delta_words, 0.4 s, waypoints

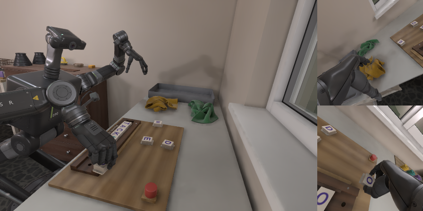R -144 338 402, 0 100 0, 94 0 -34, 18, tips 17 24 124, 16 69 125, 6 44 65, -10 40 58, -21 40 52. L -133 170 1053, 0 100 0, -98 0 19, 96, tips 15 12 123, 21 -106 124, 4 -106 125, -13 -107 122, -28 -104 102. Base. Camera 412, 2 34 94, 100 -6 0

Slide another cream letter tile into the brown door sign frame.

R left 23 up 1 away 18 ccw 33 close 14t500517496i502482495m500501498r499501499l500501499 L right 0 B500500500
